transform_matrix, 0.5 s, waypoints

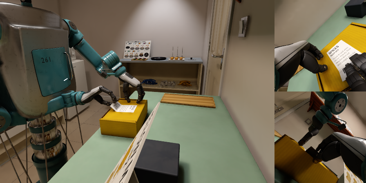R 389 20 886, 86 -5 -50, 50 0 87, 6, tips 15 37 124, 21 58 125, 4 58 125. L 470 83 875, 3 -1 -100, -100 4 -3, 30, tips 15 -24 124, 21 -69 125, 4 -69 125. Base. Camera 639 -614 1162, -20 93 -32, 98 20 -3
right matrix: 0.047 0.500 0.865 0.389 0.999 -0.002 -0.053 0.020 -0.025 0.866 -0.500 0.886; gripper: 0.006; thumb: 0.015 0.037 0.124; index: 0.021 0.058 0.125; middle: 0.004 0.058 0.125
left matrix: -0.040 -0.999 0.031 0.470 -0.999 0.040 -0.006 0.083 0.005 -0.031 -0.999 0.875; gripper: 0.030; thumb: 0.015 -0.024 0.124; index: 0.021 -0.069 0.125; middle: 0.004 -0.069 0.125
base: 0.000 0.000 0.000

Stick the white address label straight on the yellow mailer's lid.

right matrix: 0.044 0.503 0.863 0.391 0.999 -0.002 -0.050 0.019 -0.023 0.864 -0.502 0.880; gripper: 0.000; thumb: 0.015 0.043 0.124; index: 0.021 0.052 0.125; middle: 0.004 0.053 0.125
left matrix: -0.040 -0.999 0.024 0.470 -0.999 0.040 -0.001 0.083 0.000 -0.024 -1.000 0.865; gripper: 0.029; thumb: 0.015 -0.026 0.124; index: 0.022 -0.070 0.125; middle: 0.004 -0.070 0.125
